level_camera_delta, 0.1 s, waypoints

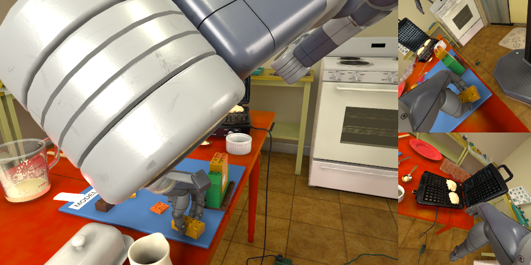R 356 174 1101, 0 100 0, -78 0 63, 96, tips 15 -12 123, 21 106 124, 4 106 125, -13 107 122, -28 104 102. L -32 387 489, 0 100 0, -51 0 -86, 25, tips 14 -26 124, 23 -65 126, 7 -66 125, -9 -40 59, -21 -39 54. Base. Camera 414, -1 35 94, 100 2 0

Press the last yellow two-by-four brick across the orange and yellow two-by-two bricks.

R500501501500499499500t500500500 L500495500500501500485t506457479i497523491m499520490r499500498l500500499 B500500500
